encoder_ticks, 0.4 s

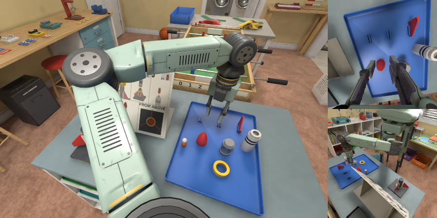R joints -37 110 81 111 68 91 -47, 637 -163 135, 0 1 -100, -47 -88 0, 36. Torso joints 558. Base. Head 3 45. Camera 237 4 550, 71 4 -71, 6 -100 0
1626,3298,2973,3310,2825,3084,1510,36,558,0,0,2048,2086,2561

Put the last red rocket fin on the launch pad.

1815,3277,3022,3174,2860,3085,1383,36,558,0,0,2048,2085,2561
